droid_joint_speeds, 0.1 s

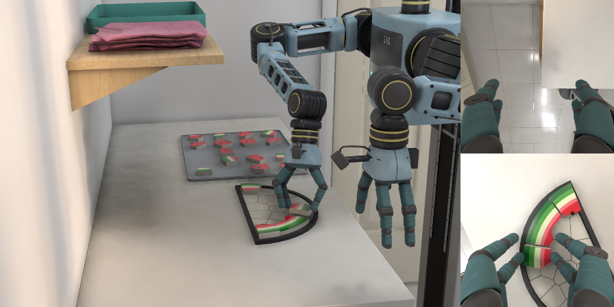R joints 87 5 -108 106 -111 58 -48, 339 124 48, 13 30 -94, 91 -41 0, 55, tips 19 -35 131, 19 35 131, -19 29 133, -19 -30 133. L joints 108 117 -100 124 -93 99 -82, 281 480 162, 0 0 -100, 0 -100 0, 112, tips 19 66 131, 19 -66 131, -19 -66 131, -19 66 131. Torso joints 632. Base. Camera 637 1388 602, -11 -94 -32, -99 12 -2

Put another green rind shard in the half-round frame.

[-0.03, 0.01, -0.04, -0.02, -0.01, -0.04, -0.07, 0.51, 0.000, 0.000, 0.000, 0.000, 0.000, 0.000, 0.000, 0.000, 0.000, 0.000, 0.000, 0.000, 0.00, 0.00, 0.00, 0.00, 0.00, 0.00, 0.00, 0.00, 0.000, 0.000, 0.000, 0.000, 0.000, 0.000, 0.000, 0.000, 0.000, 0.000, 0.000, 0.000, 0.000, 0.000, 0.000, 0.00]
